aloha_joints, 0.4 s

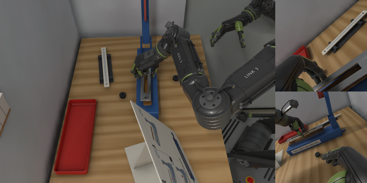R joints 2 15 -33 135 43 -68 54, 276 78 132, -34 81 -47, 94 34 -10, 96, tips 15 -12 123, 21 106 124, 4 106 125, -13 107 122, -28 104 102. L joints 44 69 -52 117 36 -86 80, 461 383 96, 1 3 -100, -80 -60 -2, 33, tips 15 -21 124, 23 -69 126, 7 -69 126, -10 -42 56, -22 -41 51. Torso joints 432. Base. Camera 25 915 839, 42 -47 -78, -78 -63 -5
[0.771, 1.207, -0.911, 2.048, 0.630, -1.497, 1.402, 0.35, 0.015, -0.021, 0.124, 0.023, -0.069, 0.126, 0.007, -0.069, 0.126, -0.010, -0.042, 0.056, -0.022, -0.041, 0.051, 0.027, 0.262, -0.579, 2.360, 0.752, -1.187, 0.937, 1.00, 0.015, -0.012, 0.123, 0.021, 0.106, 0.124, 0.004, 0.106, 0.125, -0.013, 0.107, 0.122, -0.028, 0.104, 0.102, 0.432, 0.000, 0.000, 0.000]

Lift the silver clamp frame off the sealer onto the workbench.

[0.846, 1.148, -0.941, 1.923, 0.631, -1.490, 1.322, 0.19, 0.016, -0.036, 0.121, 0.023, -0.063, 0.124, 0.006, -0.063, 0.123, -0.010, -0.042, 0.056, -0.021, -0.041, 0.052, 0.026, 0.262, -0.579, 2.357, 0.753, -1.183, 0.933, 1.00, 0.015, -0.012, 0.123, 0.021, 0.106, 0.124, 0.004, 0.106, 0.125, -0.013, 0.107, 0.122, -0.028, 0.104, 0.102, 0.433, 0.000, 0.000, 0.000]
